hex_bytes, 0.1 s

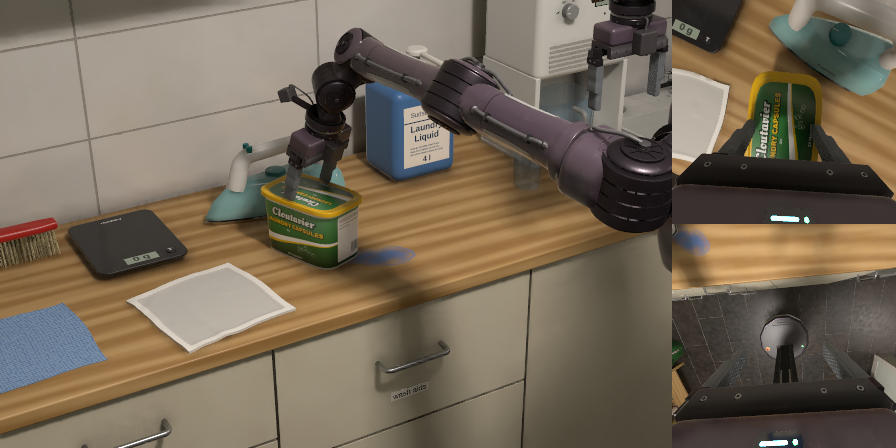R 440 622 1685, 0 100 0, 88 0 47, 110. L -74 825 1823, -24 94 22, 66 0 75, 82. Camera 958, -1 45 90, 100 3 0

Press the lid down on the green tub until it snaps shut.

7FC7F87FC8008008000007FC7EA700800800800007
